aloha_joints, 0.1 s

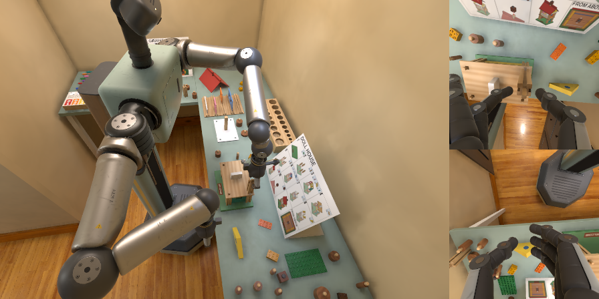R joints 91 87 -110 138 -77 -14 35, 297 -373 190, 0 0 -100, -25 97 0, 20, tips 0 -20 145, 23 18 146, 0 18 147, -23 18 146. L joints 101 -14 -114 77 -67 18 -73, 467 -133 222, -3 2 -100, 26 -97 -2, 37, tips 0 29 144, 23 -101 131, 0 -27 146, -23 -100 131. Torso joints 843. Base. Camera 375 -632 1035, -4 63 -78, 100 10 2
[1.770, -0.243, -1.984, 1.352, -1.173, 0.311, -1.272, 0.30, 0.000, 0.029, 0.144, 0.023, -0.101, 0.131, 0.000, -0.027, 0.146, -0.023, -0.100, 0.131, 1.590, 1.513, -1.918, 2.408, -1.347, -0.243, 0.613, 0.16, 0.000, -0.020, 0.145, 0.023, 0.018, 0.146, 0.000, 0.018, 0.147, -0.023, 0.018, 0.146, 0.843, 0.000, 0.000, 0.000]

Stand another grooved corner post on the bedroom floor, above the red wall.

[1.844, -0.158, -1.922, 1.457, -1.223, 0.339, -1.244, 0.30, 0.000, 0.028, 0.144, 0.023, -0.102, 0.130, 0.000, -0.027, 0.146, -0.023, -0.102, 0.129, 1.591, 1.511, -1.917, 2.410, -1.349, -0.243, 0.617, 0.16, 0.000, -0.020, 0.144, 0.023, 0.018, 0.146, 0.000, 0.018, 0.147, -0.023, 0.017, 0.146, 0.843, 0.000, 0.000, 0.000]
